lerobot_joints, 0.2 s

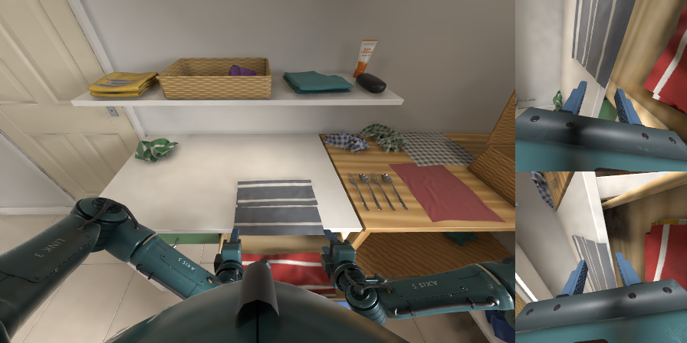R joints 53 54 -119 124 -31 -78 26, 380 -217 856, 87 0 -50, -50 -1 -87, 50. L joints 60 19 -126 114 -11 -99 33, 382 68 855, 87 2 -49, -49 -2 -87, 50. Torso joints 470. Base. Head 0 43. Camera 112 0 1404, 73 0 -68, 0 -100 0
{"right_j1.pos": 52.5, "right_j2.pos": 54.3, "right_j3.pos": -119.1, "right_j4.pos": 123.7, "right_j5.pos": -31.2, "right_j6.pos": -78.1, "right_j7.pos": 26.1, "right_grip.pos": 45, "left_j1.pos": 60.2, "left_j2.pos": 19.0, "left_j3.pos": -125.6, "left_j4.pos": 114.1, "left_j5.pos": -11.0, "left_j6.pos": -99.4, "left_j7.pos": 33.4, "left_grip.pos": 45, "t1.pos": 470.4, "forward.pos": 0.0, "left.pos": 0.0, "turn_left.pos": 0.0, "pan.pos": 0.0, "tilt.pos": 43.0}

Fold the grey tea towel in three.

{"right_j1.pos": 50.2, "right_j2.pos": 52.9, "right_j3.pos": -119.9, "right_j4.pos": 121.2, "right_j5.pos": -33.5, "right_j6.pos": -78.6, "right_j7.pos": 28.1, "right_grip.pos": 45, "left_j1.pos": 56.2, "left_j2.pos": 19.3, "left_j3.pos": -124.8, "left_j4.pos": 111.7, "left_j5.pos": -14.3, "left_j6.pos": -98.8, "left_j7.pos": 32.8, "left_grip.pos": 45, "t1.pos": 469.1, "forward.pos": 0.2, "left.pos": 0.0, "turn_left.pos": 0.0, "pan.pos": 0.1, "tilt.pos": 42.8}
